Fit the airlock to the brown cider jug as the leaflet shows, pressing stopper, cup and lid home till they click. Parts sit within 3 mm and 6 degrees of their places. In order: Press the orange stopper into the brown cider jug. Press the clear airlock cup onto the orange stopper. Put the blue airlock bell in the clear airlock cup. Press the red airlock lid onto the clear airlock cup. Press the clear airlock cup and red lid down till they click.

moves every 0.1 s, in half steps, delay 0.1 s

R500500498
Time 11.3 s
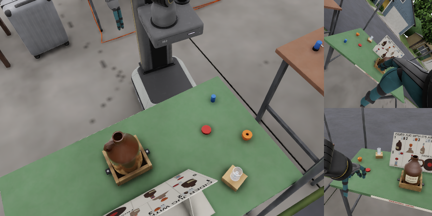C557 R447676477500600500535500406081t513490603i518589604m503590605e492633554

B502497502
B507491509
B515482518
B523472528
B530464536
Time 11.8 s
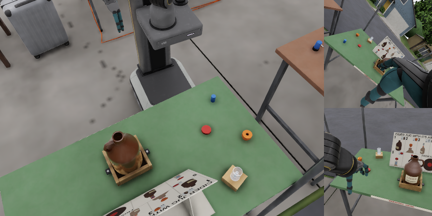C557 R447675471500600499538499408081t513490603i518589604m503590605e490633551

B536457544
B542452550
B545448554
B547446556
B547445556
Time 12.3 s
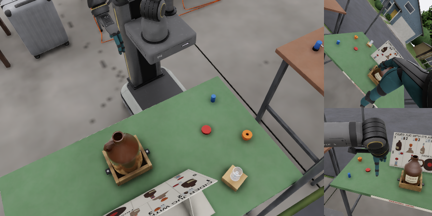C557 R450676439500600500553500415081t513490603i518589604m503590605e479633526

B547446555
B544450551
B539455547
B533461540
B526468532
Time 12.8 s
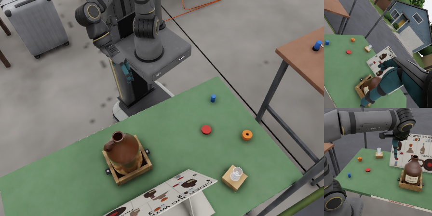C557 R459676402500600500568500426081t513490603i518589604m503590605e471633491

B519477523
B511486514
hold
hold
hold
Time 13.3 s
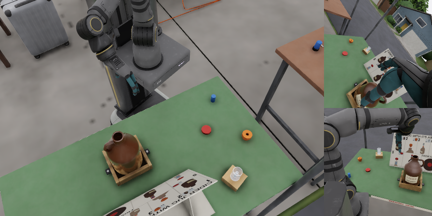C557 R462676394500600500571500430081t513490603i518589604m503590605e471633483

hold
hold
R519508498498494500500t500505501i500495501m500495500
R539520499496486499500t500510501i500490501m500489500
R572536498494474499500t500505501i500497501m500498500
R599548497490464500500t500521502i500488502m500492500
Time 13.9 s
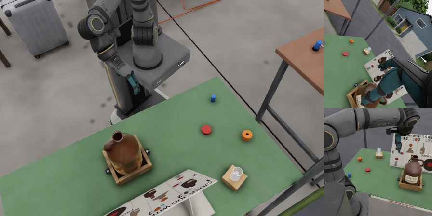C557 R464677394500600499572499431078t513494604i518584605m503585605e471633483

R620558496488456499500t500503500i500497500m500497500
R630564496486452499500i500498499
R636568496486450497500i500502499m500498500
R636570496486448497500t500508500i500497500m500495500
R638570496486448497500t501526498i499485500m500490499
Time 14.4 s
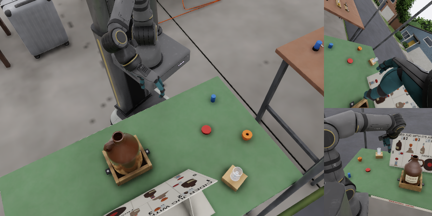C557 R488689393502600491590494457065t513501605i518579606m503579605e471633482

R638568496486448499500t500503500i500498500m500499500
R638568496486448499500t500491499i500504499m500503500
R636568496486448499500
R636570496486448497500
R638570496486450497500
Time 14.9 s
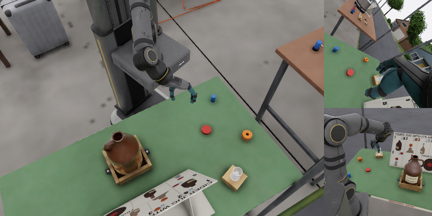C557 R512701392507599484599491487060t513504605i518576605m503577605e473633474

R638570496486450497500
R636568496484450497500
R636568496484448497500
R634568495484448497500
R632568495486448497500
